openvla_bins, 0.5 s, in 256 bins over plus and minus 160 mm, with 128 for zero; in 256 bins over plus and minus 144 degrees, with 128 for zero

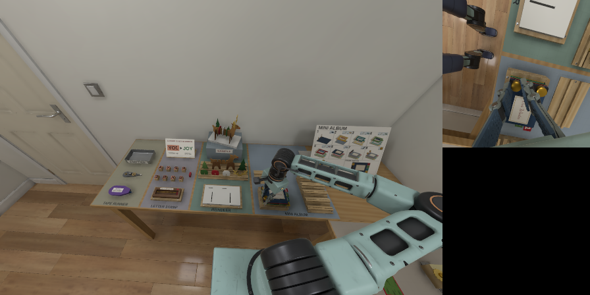R 226 244 734, 0 71 71, -43 -64 64, 21. Base. Camera 783, 0 -71 -71

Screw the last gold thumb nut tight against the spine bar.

128 129 128 128 167 167 23 128 128 128
